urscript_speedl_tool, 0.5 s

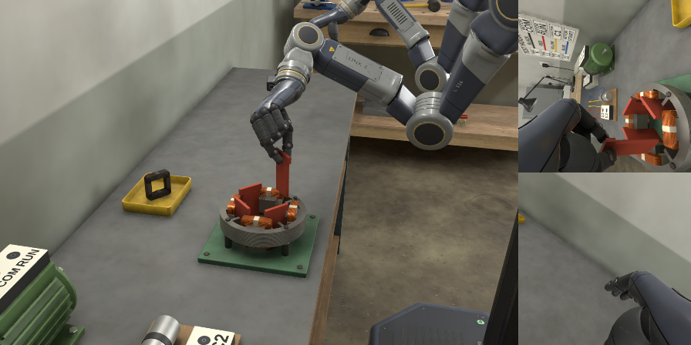R 164 392 1494, -17 97 -16, -98 -16 9, 96, tips 15 -12 123, 21 106 124, 4 106 125, -13 107 122, -28 104 102. L 45 423 893, 28 79 -54, 84 7 54, 0, tips 15 -37 124, 17 -53 125, 7 -45 63, -10 -42 57, -22 -42 51. Base. Camera 1394, 0 46 89, 100 -1 0

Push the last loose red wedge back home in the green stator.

speedl(in_tool([0.000, 0.000, 0.000, 0.00, 0.00, 0.00]), a=5) # right
rq_move(0) # right
set_thumb([0.000, 0.000, 0.000]) # right
set_index([0.000, 0.000, 0.000]) # right
set_middle([0.000, 0.000, 0.000]) # right
set_ring([0.000, 0.000, 0.000]) # right
set_little([0.000, 0.000, 0.000]) # right
speedl(in_tool([0.003, 0.002, 0.005, -0.01, -0.02, -0.09]), a=5) # left
rq_move(254) # left
set_thumb([0.000, 0.000, 0.000]) # left
set_index([0.000, 0.000, 0.000]) # left
set_middle([0.000, 0.000, 0.000]) # left
set_ring([0.000, -0.002, -0.002]) # left
set_little([0.000, 0.000, 0.000]) # left
set_base([0.000, 0.000, 0.000])
